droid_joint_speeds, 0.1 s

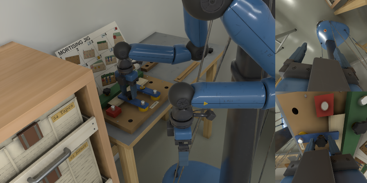R joints -10 -12 117 0 -105 -49, 351 -166 882, 0 0 -100, 86 -51 0, 46. L joints 0 -51 145 0 -94 0, 139 216 925, 0 0 -100, 0 -100 0, 94. Torso joints 756. Base. Camera 180 807 1596, 11 -81 -58, -99 -6 -11

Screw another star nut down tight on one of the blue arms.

[-0.02, 0.01, 0.01, -0.02, -0.02, -2.15, 0.51, 0.00, 0.00, 0.00, 0.00, 0.00, 0.00, 0.00, 0.000, 0.000, 0.000, 0.00]
